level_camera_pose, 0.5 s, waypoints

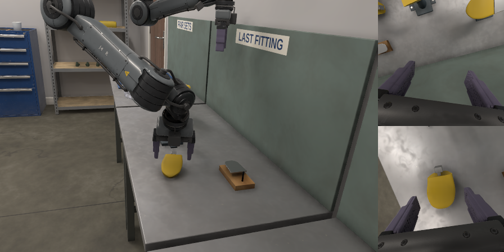R -28 384 772, -4 92 38, 100 3 4, 84. L 121 110 1101, 0 100 0, 17 0 98, 94. Base. Camera 1243, 2 36 93, 100 -5 0
R493596443496592538600503504084 L530528525500600500517500598094 B500500500

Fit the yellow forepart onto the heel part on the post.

R492608448496593538600503504084 L530527525
